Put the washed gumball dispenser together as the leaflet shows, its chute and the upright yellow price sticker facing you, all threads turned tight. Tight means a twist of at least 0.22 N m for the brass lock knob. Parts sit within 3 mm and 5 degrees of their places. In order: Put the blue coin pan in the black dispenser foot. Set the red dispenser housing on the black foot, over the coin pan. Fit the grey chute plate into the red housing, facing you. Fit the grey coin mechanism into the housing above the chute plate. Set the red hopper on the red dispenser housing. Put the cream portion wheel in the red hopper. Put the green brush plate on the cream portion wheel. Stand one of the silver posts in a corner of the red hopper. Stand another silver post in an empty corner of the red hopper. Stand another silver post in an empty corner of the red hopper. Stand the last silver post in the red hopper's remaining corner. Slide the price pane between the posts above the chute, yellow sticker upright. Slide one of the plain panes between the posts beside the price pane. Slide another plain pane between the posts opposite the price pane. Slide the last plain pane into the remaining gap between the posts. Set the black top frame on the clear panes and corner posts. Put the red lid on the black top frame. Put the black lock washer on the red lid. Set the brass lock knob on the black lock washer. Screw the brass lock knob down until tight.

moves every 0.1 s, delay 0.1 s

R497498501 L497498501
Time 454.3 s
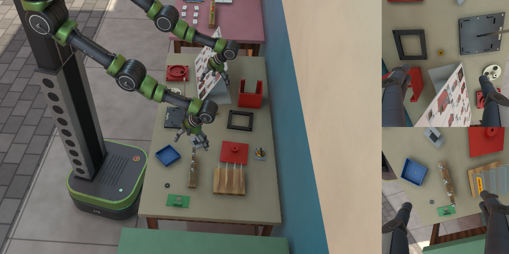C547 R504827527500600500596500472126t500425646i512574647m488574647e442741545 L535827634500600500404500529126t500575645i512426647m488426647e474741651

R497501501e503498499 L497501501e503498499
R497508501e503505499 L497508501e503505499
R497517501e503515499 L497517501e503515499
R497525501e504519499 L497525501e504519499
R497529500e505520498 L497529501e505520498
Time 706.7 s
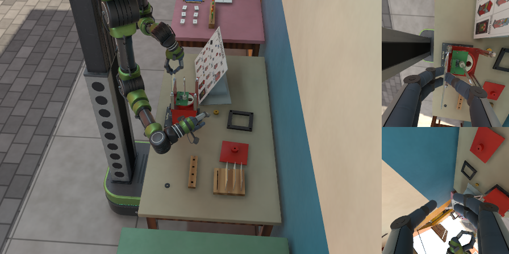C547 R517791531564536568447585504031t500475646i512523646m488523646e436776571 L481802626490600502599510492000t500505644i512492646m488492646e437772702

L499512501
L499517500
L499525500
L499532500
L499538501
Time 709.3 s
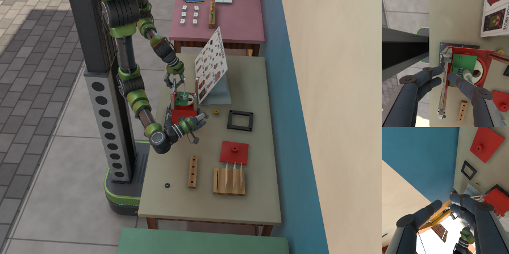C547 R517790531564536568447585504013t500486644i512516646m488515646e436776571 L481825626490600501599510492012t500515645i512486646m488486646e435771706

R499500499t500498501i500500501m500500501 Lm500499500
R500502494498501503500 L500496500
R501507487495503507500 L500492500
R507519483491505513500 L499487500
R514531482488507518500m500501500 L499482500
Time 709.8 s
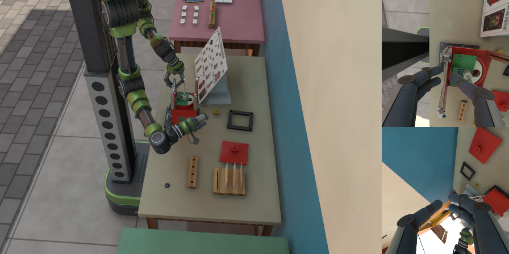C547 R518791529563539567445584503012t500485645i512514646m488514647e437776570 L481824626490600501599510492014t500516645i512485646m488485646e435771706

R523542483485509523500 L500476501500499500500
R529549484483510526500 L504471504500498500500
R533553483481511528500 L517471515499495501500
R534555481480512529500 L532474527499491503500
R534556479479512530500 L543479537498488504500
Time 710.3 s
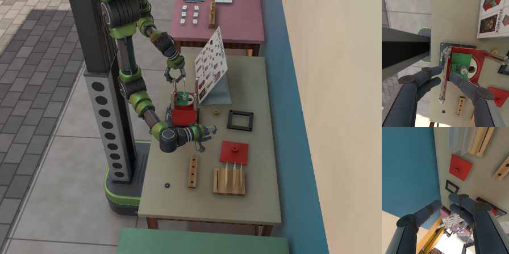C547 R526808522554567551423564497014t500484645i512515647m488515647e439776567 L483815627490600500599510493014t500516645i512485646m488485646e435771705

R533556478479512530500 L549483542498486504500
R531557478478512530500 L552486544498486504500
R529558479479512529500 L553488545498485503500
R525555481480511526500 L553489546498485504500
R522550483483510523500 L553490546498484504500
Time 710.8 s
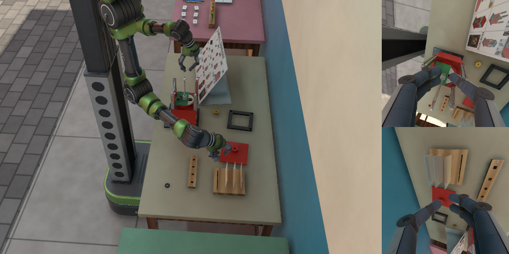C547 R539832513525594522404526498014t500484645i512515647m488515647e446775560 L501808642484599495598516511014t500516645i512485646m488485646e427772694

R517541487486508519500 L553489546498484504500
R512533490489506514500 L553488545499485503500
R508523494492504510500 L548488542499487503500
R504515496494503506500 L543488537499489503500
R501508498 L534489530499491502500
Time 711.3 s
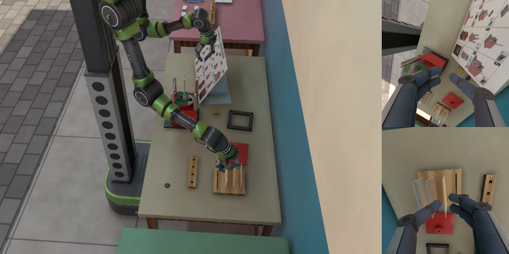C547 R545848506502600503400501506014t500484645i512515647m488515647e458773554 L522804659480597488593522530014t500516645i512485646m488485646e438775681

R500504499498501502500 L526489524500492502500
L517490517
L511492511500496501500
L505494506
hold
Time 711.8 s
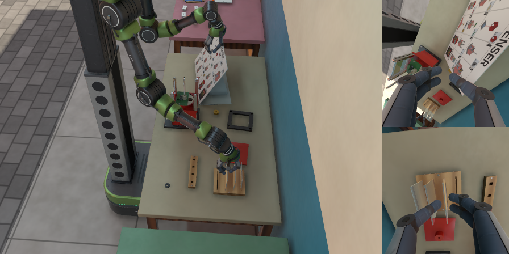C547 R546851506498600500400498507014t500484645i512515647m488515647e460772554 L533800668479597485589525539014t500516645i512485646m488485646e450776678

L500498501
hold
hold
R499499501
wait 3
R499504501
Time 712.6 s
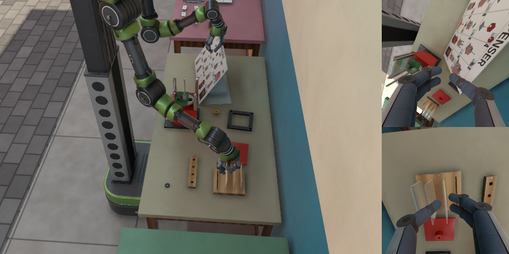C547 R546851506498600500400498507014t500484645i512515647m488515647e460772554 L534799669479597485588526540014t500516645i512485646m488485646e451776678

R499509501
R500516501
R500520501
R500518501
R500513500
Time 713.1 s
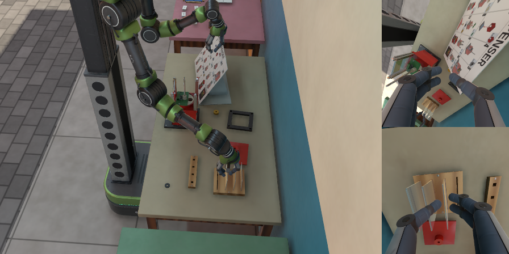C547 R546856506498600500400498507014t500484645i512515647m488515647e461772553 L534799669479597485588526540014t500516645i512485646m488485646e451776678

hold
hold
hold
hold
Rt500504500i500496500m500496500
Rt500505500i500495500m500495500
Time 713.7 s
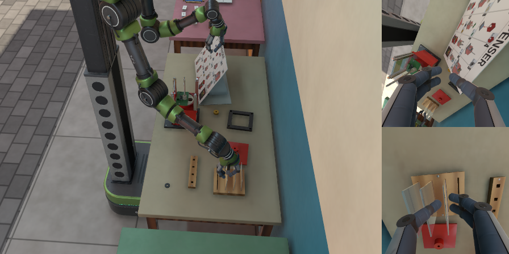C547 R546859506498600500400498507014t500484645i512515647m488515647e462771552 L534799669479597485588526540014t500516645i512485646m488485646e451776678

Rt500505500i500495500m500495500
Rt500505500i500495500m500495500
Rt500505500i500495500m500495500
Rt500505500i500495500m500495500
Rt500506497i500495498m500495498
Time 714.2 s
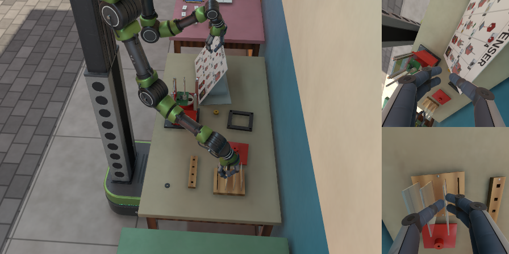C547 R546859506498600500400498507000t500491646i512508647m488508647e462771552 L534799669479597485588526540014t500516645i512485646m488485646e451776678

Rt500517490i500486493m500486493
R499500501t500527482i500478487m500478487
Rt500529480i500476486m500476486
Rt500529481i500476486m500476486
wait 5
R500498500
hold
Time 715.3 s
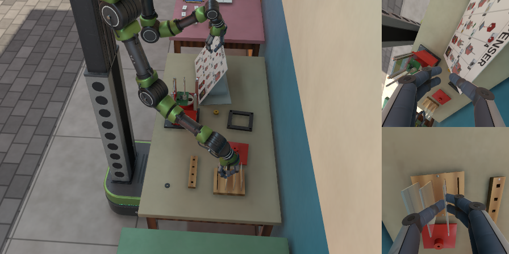C547 R546859506498600500400498507000t500493644i512507646m488507646e462771552 L534799669479597485588526540014t500516645i512485646m488485646e451776678

hold
R499494500
R498489501
R495480504500497500500
R491472511501494500500
R484465525501487500500
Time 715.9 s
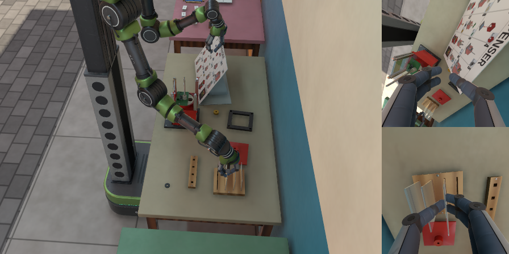C547 R545855506498600500400498506000t500493644i512507646m488507646e461771553 L534799669479597485588526540014t500516645i512485646m488485646e451776678

R478461540501481500500
R474459551501476501500
R474458556502472501500
R475458558502470502500
R475458559502469502500
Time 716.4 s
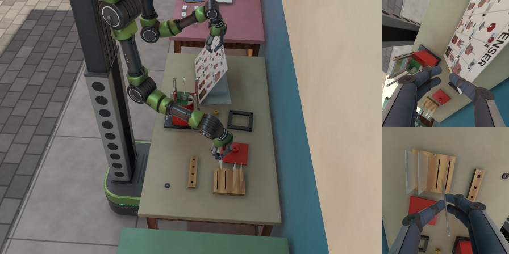C547 R537840523497600500402497478000t500493644i512507646m488507646e449775562 L533799669479597485588526540014t500516645i512485646m488485646e451776678

R474459560501468502500
R473461560501468502500
R471462560500469502500
R469463560500470502500
R467464560500471501500t500527483i500475486m500475486
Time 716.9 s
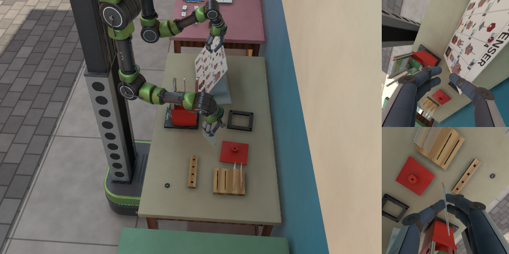C547 R527824546495600499420495440000t500493644i512507646m488507646e437776569 L534800669479597485588526540014t500516645i512485646m488485646e451776678

R467465560500471501500
R467465560499471501500
R467465560499472501500
R468464560498472501500
R469464560498473501500
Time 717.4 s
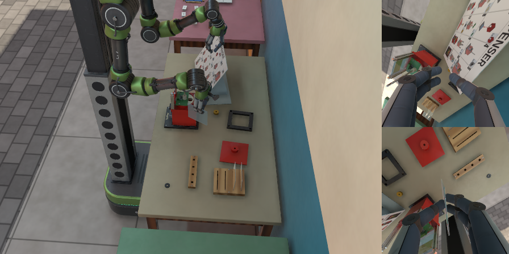C547 R515811569496600495448493415000t500493644i512507646m488507646e426775571 L534800669479597485588526540014t500516645i512485646m488485646e451776678

R470465561498474501500
R472467561498477501500
R475471559499480501500
R478476554499483501500
R482483545499486501500
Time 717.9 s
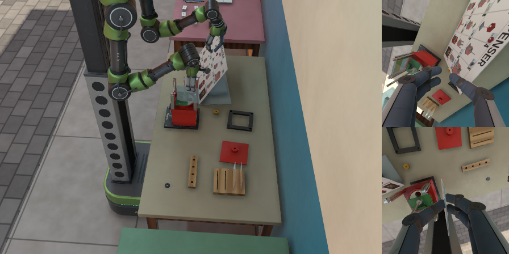C547 R504798592498599489478489403000t500493644i512507646m488507646e424775566 L534800669479597485588526540014t500516645i512485646m488485646e451776678

R485489537500489500500
R490494526500492500500
R493499518500495500500
R496501510500497500500
R497502505
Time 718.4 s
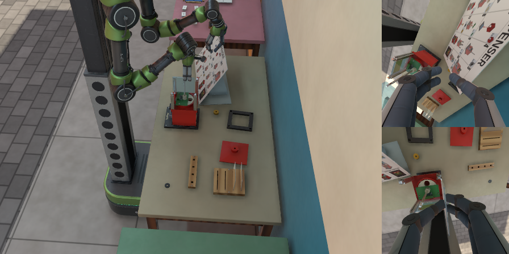C547 R500794604499599488491488401000t500493644i512507646m488507646e427775564 L534800669479597485588526540014t500516645i512485646m488485646e451776678

R498501502501499500500
hold
hold
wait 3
R498500499
hold
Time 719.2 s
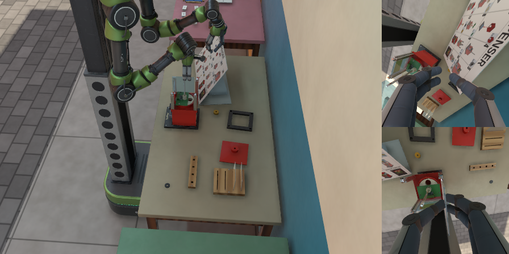C547 R499795605499599489492489401000t500493644i512507646m488507646e427775564 L534800669479597485588526540014t500516645i512485646m488485646e451776678

hold
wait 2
R499502499
R499504499
R499505499
R499505500i500475485m500475485
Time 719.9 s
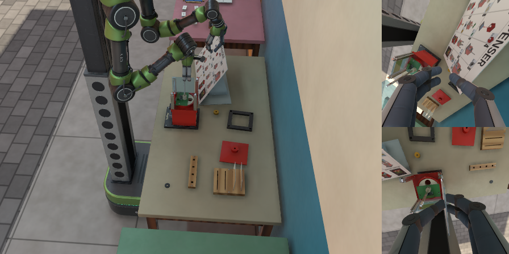C547 R499795605499599489492489401000t500493644i512507646m488507646e426775564 L534800669479597485588526540014t500516645i512485646m488485646e451776678

R499505500
R499505500
R499505500
R499505500
R499504500
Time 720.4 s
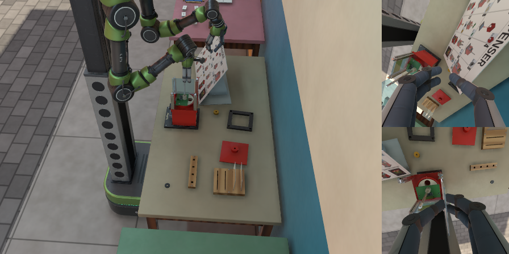C547 R499798605499599489492489401000t500493644i512507646m488507646e425775563 L534800669479597485588526540014t500516645i512485646m488485646e451776678

hold
hold
hold
hold
R499497500
R499494500
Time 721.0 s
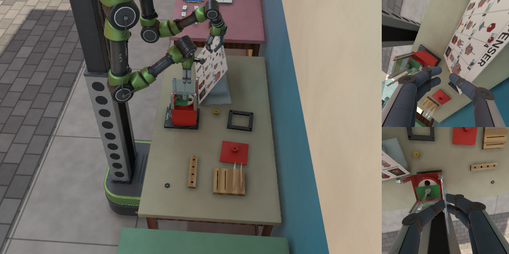C547 R499799605499599489492489401000t500493644i512507646m488507646e425775563 L534800669479597485588526540014t500516645i512485646m488485646e451776678

R500492500
R500493500500499500500
R499497500
R499501500
R499504500
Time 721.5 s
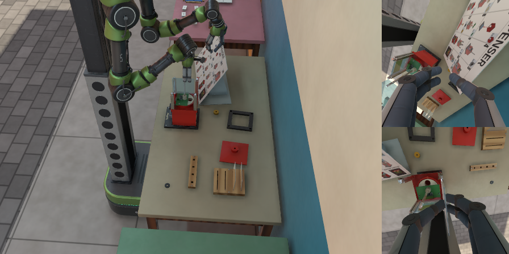C547 R499797605499599489493489401000t500493644i512507646m488507646e426775564 L534800669479597485588526540014t500516645i512485646m488485646e451776678

R499506500t500526484i500474485
R499507500
R499507500
R499507500
R499507500
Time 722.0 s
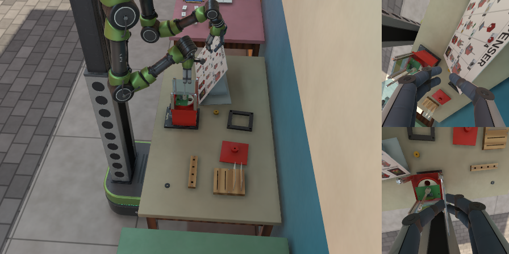C547 R500799605499599489493489401000t500493644i512507646m488507646e425775563 L534800669479597485588526540014t500516645i512485646m488485646e451776678

R499507500
R498506500
R498504500
hold
R499501500
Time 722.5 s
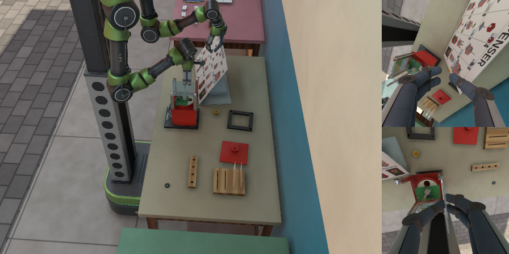C547 R499802605499599489493489401000t500493644i512507646m488507646e424775563 L534800669479597485588526540014t500516645i512485646m488485646e451776678

hold
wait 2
R499502499
R499506499
R499512499
R499517500
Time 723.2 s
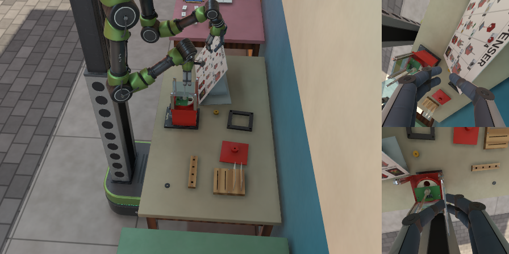C547 R500803605499599489493489401000t500493644i512507646m488507646e424775563 L534800669479597485588526540014t500516645i512485646m488485646e451776678

R499525500
R499532500
R499538500500501499500
R498539500
R498534500
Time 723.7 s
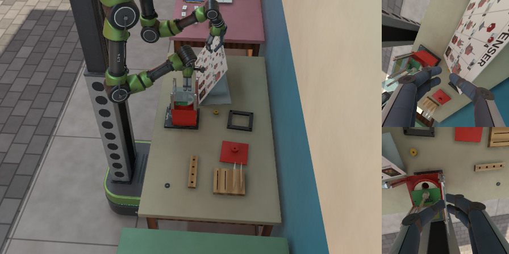C547 R500813605499599489493488401000t500493644i512507646m488507646e421774562 L534800669479597485588526540014t500516645i512485646m488485646e451776678

R499526500
R499518500
R499513500501500500500
R499509499
R499506499
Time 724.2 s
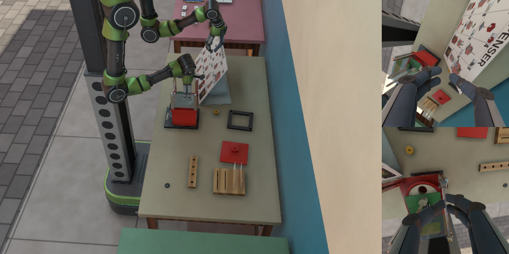C547 R500823605499599489492489401000t500493644i512507646m488507646e419774561 L534800669479597485588526540014t500516645i512485646m488485646e451776678

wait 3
Rt500520490i500480489m500480489
Rt500507497i500493497m500493497
Rt500499500i500501500m500501500
Rt500498500i500502500m500502500
Rt500497500i500503500m500503500
Rt500496500i500504500m500504500
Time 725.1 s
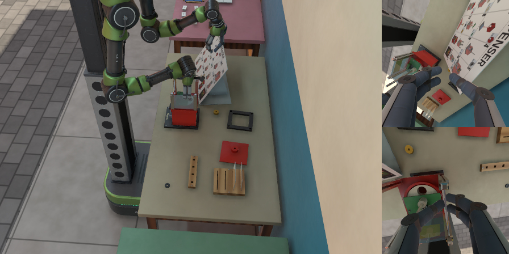C547 R500825605499599489492489401001t500491645i512509647m488509647e419774561 L534800669479597485588526540014t500516645i512485646m488485646e451776678

Rt500493500i500506500m500506500
Rt500495501
hold
hold
R499499500
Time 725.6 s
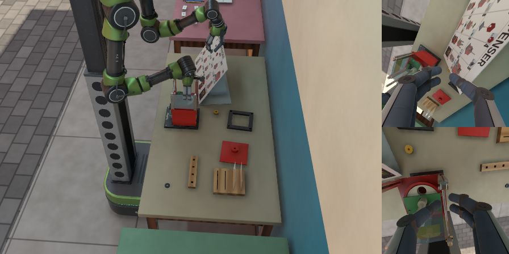C547 R500825605499599489492489401014t500484645i512515647m488515647e419774561 L534799669479597485588526540014t500516645i512485646m488485646e451776678

R499496500
R499491500
R499486500
R499481500
R500474498500502500500
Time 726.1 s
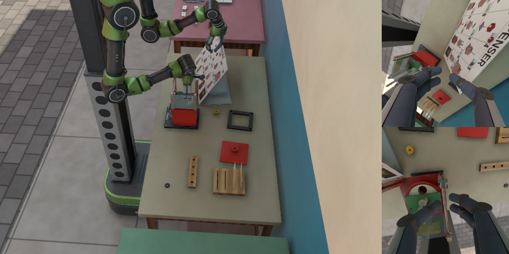C547 R500822605499599489492489401014t500484646i512515647m488515647e419774561 L534800669479597485588526540014t500516645i512485646m488485646e451776678

R504469493500505500500
R514474477500512499500
R524485460500518499500
R530499446501522499500
R532509439501524499500
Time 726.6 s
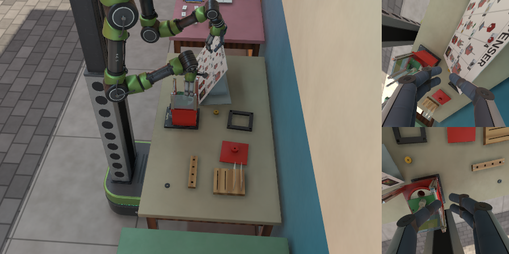C547 R504814597499599490479490403014t500484646i512515647m488515647e420774563 L534800669479597485588526540014t500516645i512485646m488485646e451776678

R531517436501524499500
R530520435500524498500
R529522435500525498500
R530522435500526498500
R531522435500528499500
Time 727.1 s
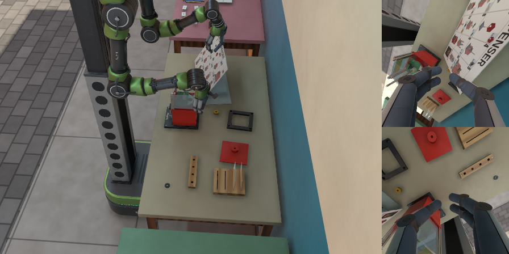C547 R517820573497600493449492414014t500484646i512515647m488515647e424775569 L534799669479597485588526540014t500516645i512485646m488485646e451776678

R533521436500530498500
R535521437500532498500
R537521439500533498500
R538522440500534498500
R539524441500535498500
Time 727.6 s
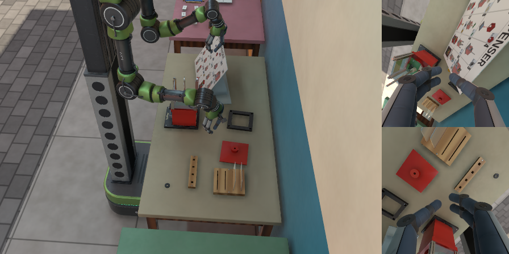C547 R531829548496600496418494442014t500484646i512515647m488515647e436776569 L534800669479597485588526540014t500516645i512485646m488485646e451776678

R538527442500534498500
R537528442500532498500
R535529441500528498500
R532529441500525498500
R528527444500521498500
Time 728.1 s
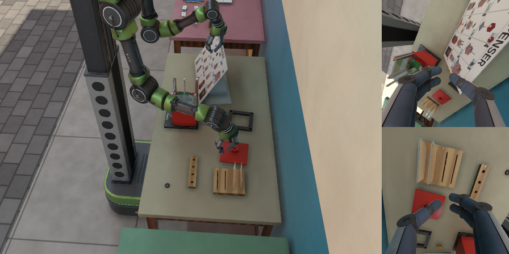C547 R546839525496600499402496482014t500484646i512515647m488515647e451775562 L534799669479597485588526540014t500516645i512485646m488485646e451776678

R523524450500517498500
R518520459499514498500
R513517469499511499500
R508513479499508499500
R505510487500506499500
